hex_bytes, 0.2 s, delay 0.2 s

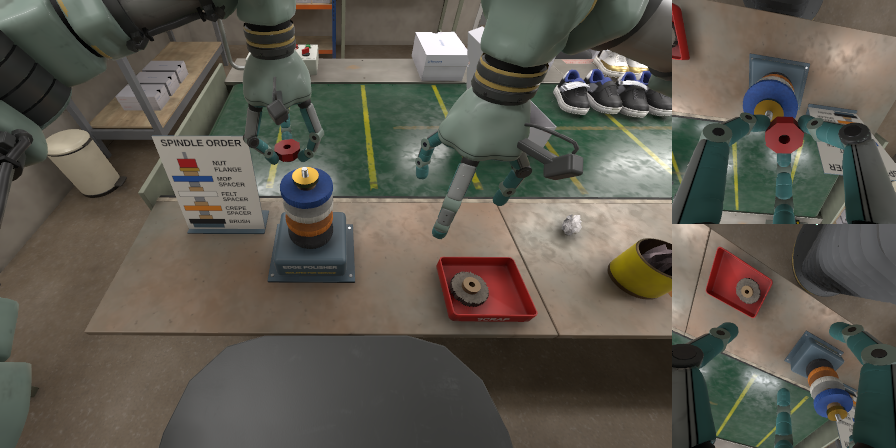R 165 288 288, 0 100 0, -100 0 -1, 113, tips 0 -65 147, 56 32 147, -56 32 147. L -80 291 400, 0 100 0, -79 0 -62, 37, tips 0 27 146, 23 -13 146, -23 -13 146. Base. Head 0 50. Camera 1383, 0 77 64, 100 0 0

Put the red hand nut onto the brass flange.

8048028028008008003448008008008008008008008008008057F18637FD8047F7D81800800800800800800800800800800800800800800
